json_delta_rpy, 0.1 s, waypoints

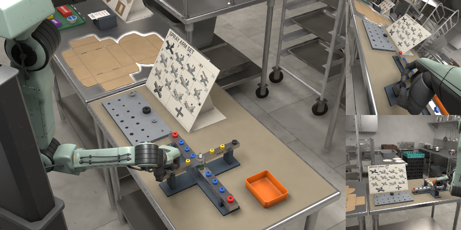R 315 -223 92, 8 0 -100, 99 10 8, 4, tips 22 40 128, 32 71 130, 8 54 76, -14 51 67. Base. Camera -636 -864 1265, 66 42 -62, 50 -86 -4

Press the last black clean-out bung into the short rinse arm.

{"arm": {"position": {"x": 0.8, "y": 1.8, "z": -13.6}, "rotation": {"roll": 0.2, "pitch": 0.2, "yaw": 0.0}, "grip": 0.00, "thumb": {"thumb_x": 2.1, "thumb_y": 19.1, "thumb_z": -9.3}, "index": {"index_x": -4.1, "index_y": -18.4, "index_z": -10.9}, "middle": {"middle_x": 0.0, "middle_y": -0.5, "middle_z": 0.4}, "ring": {"ring_x": 0.0, "ring_y": -1.1, "ring_z": 1.2}}}
